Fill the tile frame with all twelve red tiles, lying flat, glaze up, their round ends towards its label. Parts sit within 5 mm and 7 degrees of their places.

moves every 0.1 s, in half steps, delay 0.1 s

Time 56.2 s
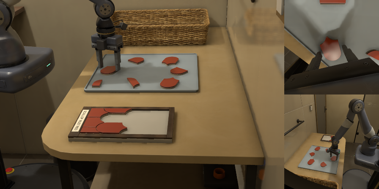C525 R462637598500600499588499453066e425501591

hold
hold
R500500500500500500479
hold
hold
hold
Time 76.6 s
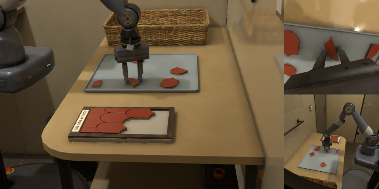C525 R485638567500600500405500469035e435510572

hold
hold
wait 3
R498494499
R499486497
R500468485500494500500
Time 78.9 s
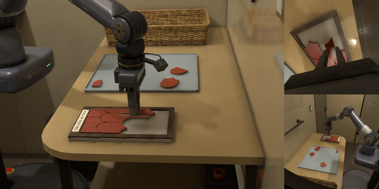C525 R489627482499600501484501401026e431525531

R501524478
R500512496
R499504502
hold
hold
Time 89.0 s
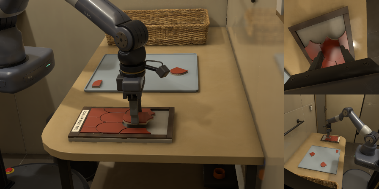C525 R489632489500600500490500400055e433526532

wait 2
R498498499
hold
R498502499
R497506501499502502500
R497508501
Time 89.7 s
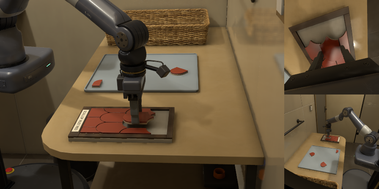C525 R490633489500600500490500400055e433527532

R497508501
R498508499
R498506499
R499504502
R499502502
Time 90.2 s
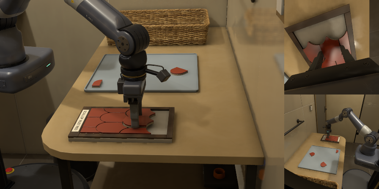C525 R489635489499600500490500401055e434528532

R497502501
hold
hold
hold
R499498502500500500510
R499498502500500500507
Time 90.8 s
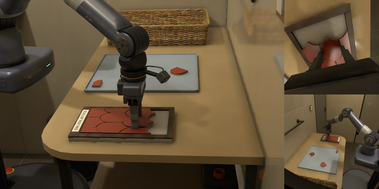C525 R489636489499600500490500401055e434528532

hold
hold
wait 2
R497494501
R497486503
R492470512500506500500
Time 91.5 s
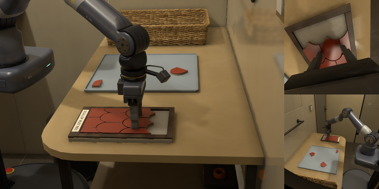C525 R489635489499600500490500401062e434528532

R486456527500516500493
R471448555500532500500
R460450581500548500490
R452458599500558500500
R446470607500564500493
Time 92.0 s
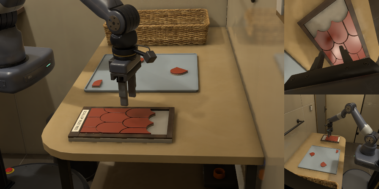C525 R483624503500600500461500408049e428515540

R443480613502566501500
R443488613502566501494
R444496611501566503500
R443502613501568503500
R443510613500568500500
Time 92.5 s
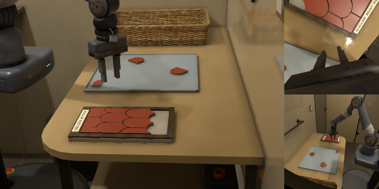C525 R468620534499600500415499448036e417499557

R446518607500566500500
R448530602502562501500
R453538591502556501500
R466540566502542501500
R480536539500524500500
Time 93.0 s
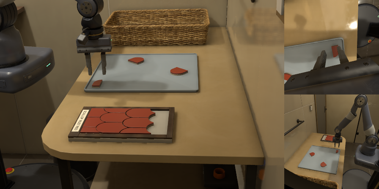C525 R454627561500600500400500502036e414494570

R491524516500512500500
R496512505
hold
hold
R501500498
hold
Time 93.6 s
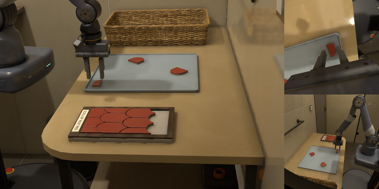C525 R453632565500600500400500510036e418496572

hold
R498510499
R499522502
R499524502
R500518500
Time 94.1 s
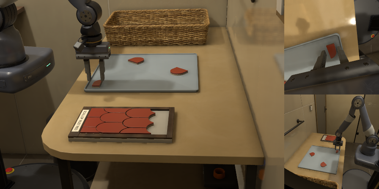C525 R453635565500600500400500510036e420498571

R498510499
R498506499
hold
hold
hold
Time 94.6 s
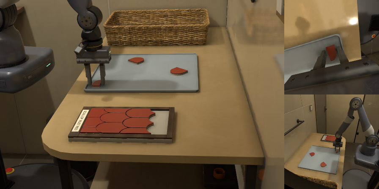C525 R453638565500600500400500509036e423499571

hold
hold
R499500497
hold
hold
R498498499
hold
R498500499500500500480
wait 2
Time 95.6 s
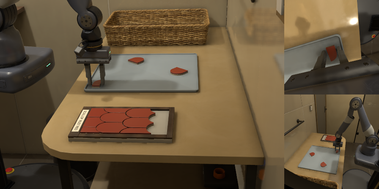C525 R453638565500600500400500509030e423499571

hold
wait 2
R498494499
R501486498
R506472492500494500500
R517458481500484500500
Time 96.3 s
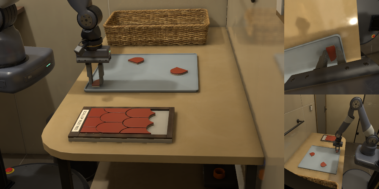C525 R453637565500600500400500509026e422499571

R536450459500468500500
R556450437501454498500
R572456422501442498500
R579466417500436500500
R580478413500434500500
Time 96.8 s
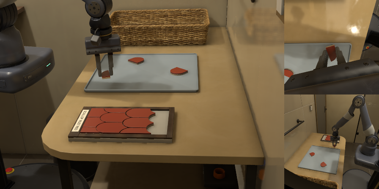C525 R465624552500600500403500475026e417496566

R581486411501432498500
R581492411499432497500
R584498410499432497500
R584506410498432499500
R581514411498432499500
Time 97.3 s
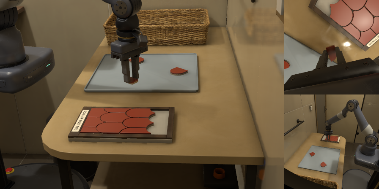C525 R488621527500600501437500423026e428508554

R575526420499438497500
R567534427499444497500
R550536448499460497500
R528532471499476497500
R512522488
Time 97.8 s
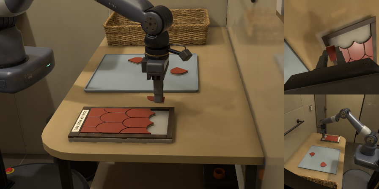C525 R506629507499600500485500401026e441529542

R502510496
R498502499500500500500
hold
hold
R499498502
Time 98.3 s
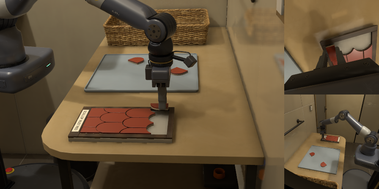C525 R508633505500600500490500401026e442533541

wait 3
R497498501
hold
R499498502
hold
hold
R498502499
R499508497498500499500
R499512497
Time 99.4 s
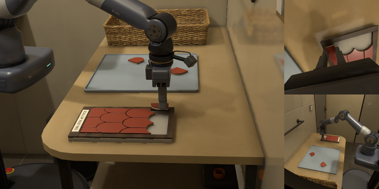C525 R508633505500600500490500401026e443533541

R497512501
R497510501
R500508500
R500506500
R499504502
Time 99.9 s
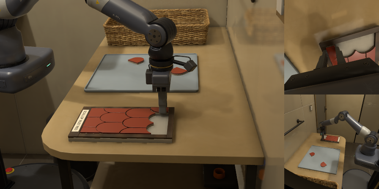C525 R508636505500600499490499401026e443534541

hold
hold
hold
R498498499500500500510
R498498499500500500507
hold
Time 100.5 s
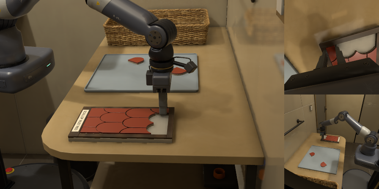C525 R508637505500600499490499401026e444535541

hold
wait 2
R497494501
R497486503500502500500
R495468515500508500500
R491454535500520500509
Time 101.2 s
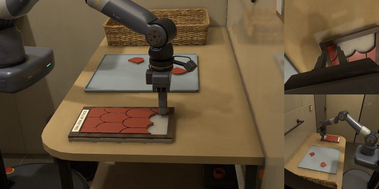C525 R508636505500600499489499401033e443534541

R485448568500538500500
R479452596502552501513
R476458614502562501500
R472466623499568502509
R473476626499572502500
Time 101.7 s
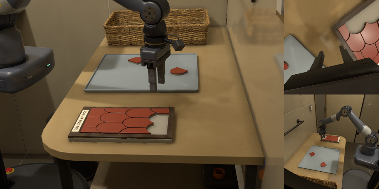C525 R505624526500600500452500412050e438518553

R473482624502572501510
R472486623502572501500
R471490625502572501500
R472494628502572501500
R472498628500572500500
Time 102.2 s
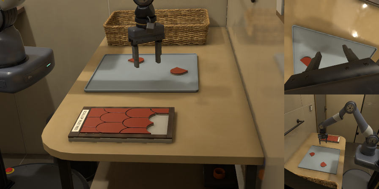C525 R498619560500600500408500461068e432506571

R473502624500572500500
R473508624502572501500
R473514624502572501500
R474518622500570500500
R474526618500568500500
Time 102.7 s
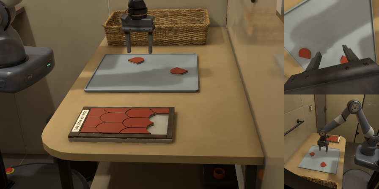C525 R491620595500600500404500528068e429504587

R476534608502564501500
R482538580502548501500
R487536549500530500500
R494524519500514500500
R498512505
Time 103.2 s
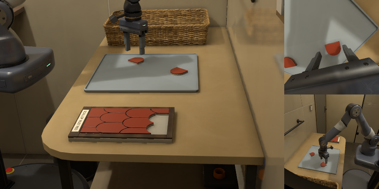C525 R486630621500600499429500570068e431508601

hold
R499500497
hold
hold
hold
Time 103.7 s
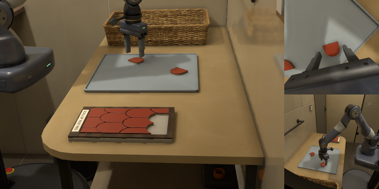C525 R486632621500600500430500571068e432509602

hold
R499498497
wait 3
R498514499501500498500
R500530500
R500528500
R500518500
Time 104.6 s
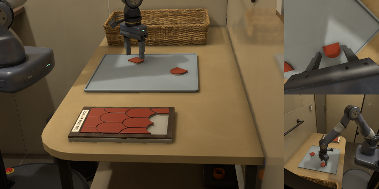C525 R486635621500600500430500571068e433511602

R498510499
R498504499
hold
hold
hold
R499498497501500498477
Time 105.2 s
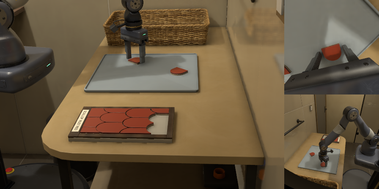C525 R486638621500600500430500571068e435513603

hold
hold
hold
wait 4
R498494499
R497486497500498500500
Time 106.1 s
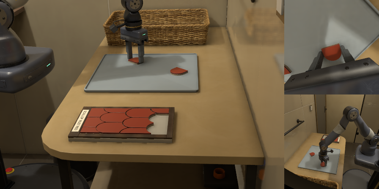C525 R486638621501600500430501571055e435513603

R500470485500492500500
R502456466500486500500
R507452435500472500500
R513454407500458500500
R515462388500448500500
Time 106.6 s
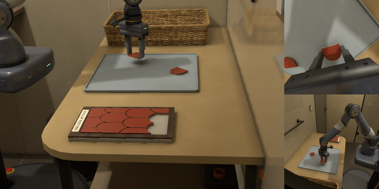C525 R487630614501600500421501562055e431508597

R514470379500444500500
R515476378498444499500
R518480377498444499500
R517482374500442500500
R517486374501440498500
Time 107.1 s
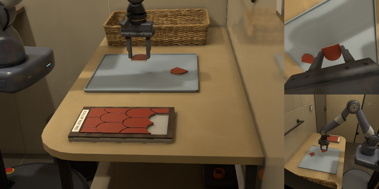C525 R492622581500600500401500515055e429504580

R516488376499442497500
R518490377498442499500
R518494377498442499500
R517498374498440499500
R516500376498442499500
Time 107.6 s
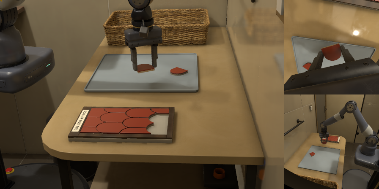C525 R497619546500600501408500461055e431508564

R517502374498442499500
R518506377499442497500
R518510375501440498500
R516512376498442499500
R517516378498442499500
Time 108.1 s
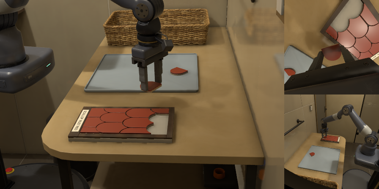C525 R501621512500600501442501418055e436520546

R516524385499446497500
R514532395499450497500
R511534422498462499500
R508532453498478499500
R503522479498490499500
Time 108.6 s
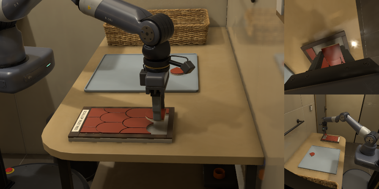C525 R505629482499600501485501401055e440542530

R501510494
hold
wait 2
R499498502
hold
R500498504
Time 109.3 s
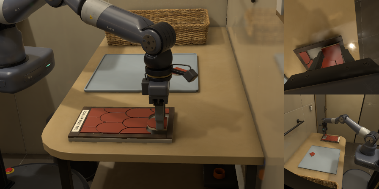C525 R506632480500600500490500401055e441547528

hold
R498498504
hold
hold
R497504501
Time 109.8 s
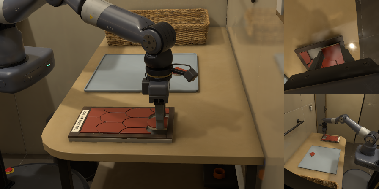C525 R506632480500600500490500401055e441546528

R496508500499500502500
R496512500
R497512501
R497512501
R499510502
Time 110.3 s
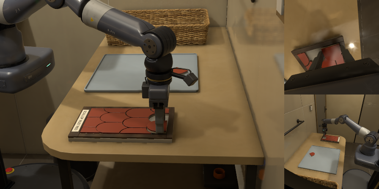C525 R505635480499600500490500401055e441548528

R500506500
R500502500
R498500499
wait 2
R497500501498500499510
R497500501498500499507
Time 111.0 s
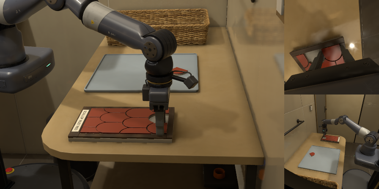C525 R506637480499600500490500401055e442549528

R497500501500500500500
hold
hold
hold
R499494502
R501486503
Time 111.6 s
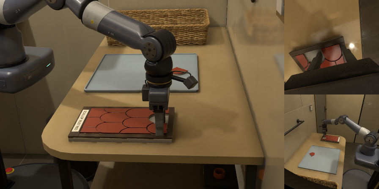C525 R505637480499600499490499401062e442549528

R501470513500498500500
R504456530500494500500
R510448561500486500500
R515450590500480500503
R519456609500476500500
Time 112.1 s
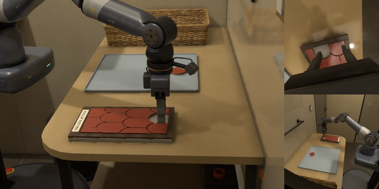C525 R507629487499600499495499400062e441540533

R521466616500474500504
R520474623502472501500
R520480623503472499500
R521486621501472498500
R523490622500474500500
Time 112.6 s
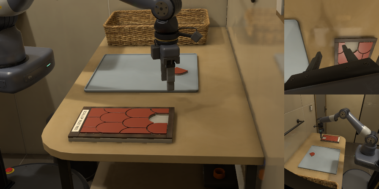C525 R513620519499600499520499402066e442525550

R523494622502474501503
R521498621503472499500
R521504621501472498500
R521508621500472500500
R523514622502472501500
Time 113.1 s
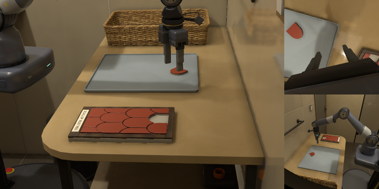C525 R520619553500600499545499411069e445522567

R522520619503474499500
R520528612501476498500
R517534599500476500500
R513538574500482500500
R507534543503490499500
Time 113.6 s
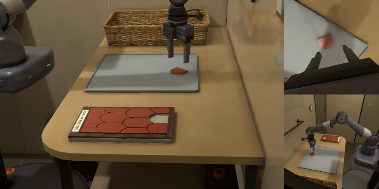C525 R526626584500600499566500424069e450529582

R501522518
R498510504
hold
hold
hold
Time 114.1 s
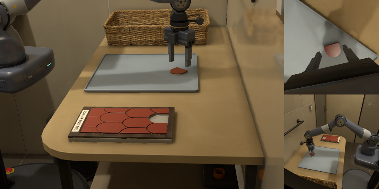C525 R527632590500600500569500427069e452533585

hold
hold
R497498497
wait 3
R497512497498500499500
R496528494
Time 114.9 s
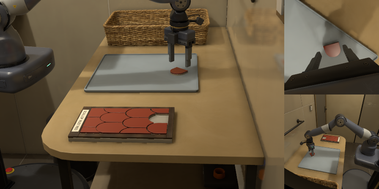C525 R527632590500600500569500427069e452533585

R495528496
R497516497
R498508499
R498504499
R498502499
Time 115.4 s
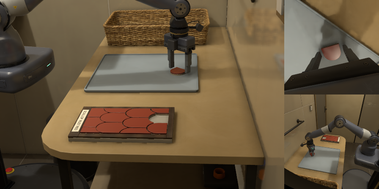C525 R527638589500600500569500427069e454535585

hold
hold
hold
R498496499500500500476
hold
hold
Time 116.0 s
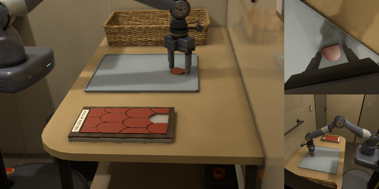C525 R527638589500600499569500427066e454536585

hold
hold
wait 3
R498494499
R497486497
R495470487500504500500
